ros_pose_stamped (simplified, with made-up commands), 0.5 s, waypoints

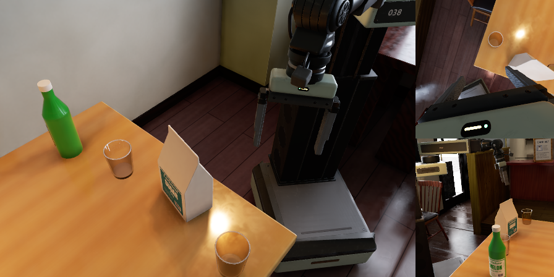R 495 -434 296, 17 -8 -98, -26 -97 3, 110. Camera 943 -648 770, -71 8 -70, 11 99 0
pose: {position: {x: 0.4948, y: -0.4339, z: 0.2956}, orientation: {x: 0.987, y: -0.129, z: 0.089, w: 0.029}}
gripper: {position: 0.1100}

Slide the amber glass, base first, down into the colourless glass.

pose: {position: {x: 0.5444, y: -0.5106, z: 0.3150}, orientation: {x: 0.931, y: -0.292, z: 0.207, w: 0.069}}
